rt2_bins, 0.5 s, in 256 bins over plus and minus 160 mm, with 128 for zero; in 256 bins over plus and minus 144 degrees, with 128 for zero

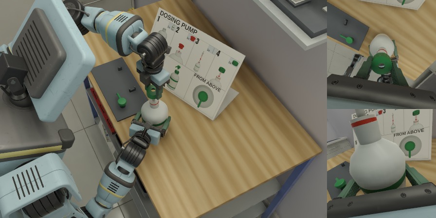R 523 -45 92, 74 64 -21, 65 -76 0, 99. L 517 -47 250, -1 0 -100, 26 -96 0, 45. Camera 185 -723 1210, 28 50 -82, 88 -48 0

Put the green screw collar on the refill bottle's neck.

0 128 128 128 128 128 128 32 128 128 112 128 128 128 173
